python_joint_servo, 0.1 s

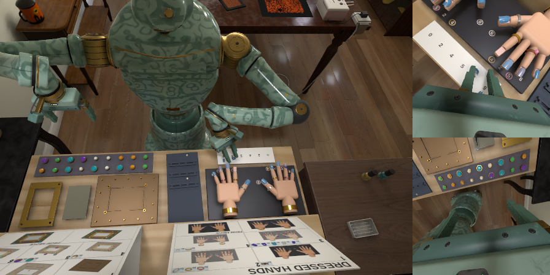R joints 137 72 -90 131 -110 134 -167, 358 -294 1032, -2 1 -100, 1 -100 -1, 110. L joints 85 49 -94 144 101 -149 4, 416 241 817, 45 36 -82, 55 -83 -6, 27. Torso joints 204. Base. Camera 784 75 1682, -47 7 -88, 5 100 5
right.servo_j([2.399, 1.252, -1.579, 2.290, -1.918, 2.337, -2.908])
right.gripper.move(0.110)
left.servo_j([1.476, 0.847, -1.639, 2.510, 1.771, -2.607, 0.074])
left.gripper.move(0.027)
torso.move(0.204)
base.move(0.000, 0.000, 0.000)

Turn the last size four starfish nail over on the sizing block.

right.servo_j([2.398, 1.252, -1.580, 2.288, -1.919, 2.337, -2.910])
left.servo_j([1.791, 0.582, -2.096, 2.463, 1.947, -2.719, 0.681])
left.gripper.move(0.026)
